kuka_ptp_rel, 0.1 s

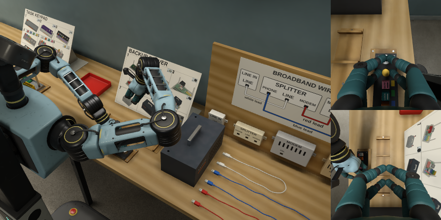R joints 102 57 -93 107 -66 77 -130, 454 -148 1010, -2 39 -92, 100 0 -2, 0, tips 19 -6 130, 19 7 131, -19 6 130, -19 -7 130. L joints 89 7 -111 108 -109 36 -71, 313 -171 851, 0 -58 -82, -100 1 0, 0, tips 19 8 130, 19 -5 131, -19 -15 131, -19 15 131. Torso joints 661. Base. Camera -301 -800 1872, 61 39 -69, 54 -84 0

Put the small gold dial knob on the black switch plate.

; hold
